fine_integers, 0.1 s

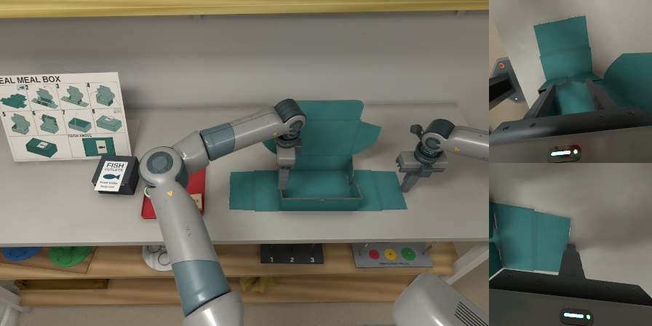R 617 -295 12, 0 -1 -100, 0 -100 1, 0. L 620 117 88, 1 0 -100, 100 -2 1, 79. Base. Camera -7 218 972, 61 1 -80, 0 -100 -1
61732,-29470,1213,31320,-19,46,0,62014,11729,8819,22407,21883,169,7864,0,0,0

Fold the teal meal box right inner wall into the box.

61842,-29112,1975,31673,-20,3,0,62103,11710,7356,22494,21930,-83,8019,3,-2,6
